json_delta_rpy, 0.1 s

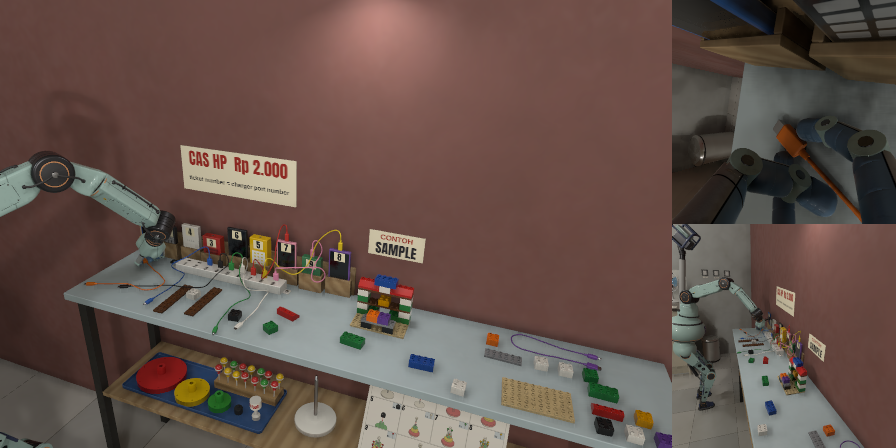R 542 -279 20, 42 55 -72, -43 -58 -69, 30, tips 0 28 103, 18 10 146, -18 10 147. Base. Camera -866 -1158 829, 91 13 -39, 15 -99 4

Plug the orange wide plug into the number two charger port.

{"arm": {"grip": 0.23, "index": {"index_x": -0.3, "index_y": 0.0, "index_z": 1.6}, "middle": {"middle_x": -0.4, "middle_y": 2.1, "middle_z": 0.5}}}
